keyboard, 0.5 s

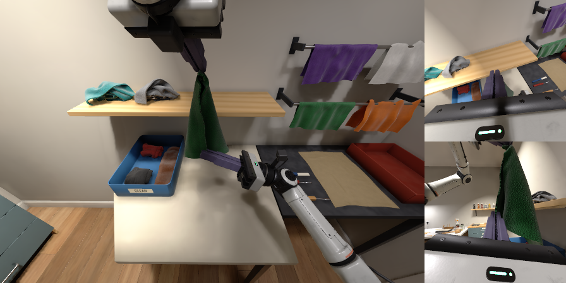R -21 278 301, -93 -34 11, 4 19 98, 3. L -28 57 350, 17 58 80, 98 0 -21, 3. Base. Head 0 38. Camera 576, 0 61 79, 100 0 0

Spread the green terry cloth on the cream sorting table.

R> d44 r12 s4 i1 l12 x2 L> a10 f18 w4 k2 q2 x1
